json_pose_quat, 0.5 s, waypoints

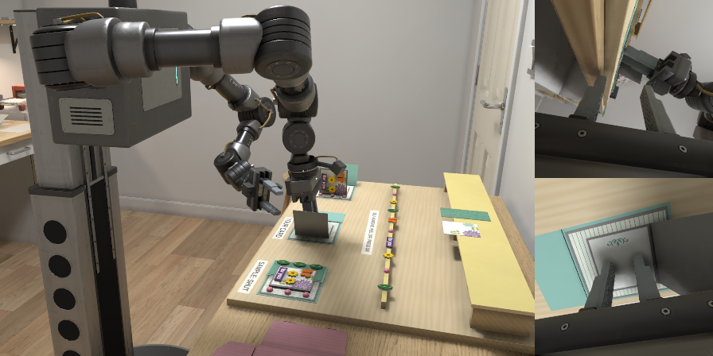R 485 -4 33, 19 -1 -98, -6 -100 0, 26. L 375 118 33, 66 -75 -7, 10 -1 99, 45. Base. Camera 603 -1050 474, -20 93 -30, 98 21 0
{"right": {"position": [0.485, -0.004, 0.033], "rotation": [0.003, 0.995, -0.032, 0.093], "gripper": 0.026}, "left": {"position": [0.375, 0.118, 0.033], "rotation": [0.646, 0.676, 0.282, 0.216], "gripper": 0.045}, "base": [0.000, 0.000, 0.000]}

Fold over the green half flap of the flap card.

{"right": {"position": [0.419, 0.000, 0.030], "rotation": [0.003, 0.996, -0.031, 0.088]}, "left": {"position": [0.374, 0.119, 0.033]}}
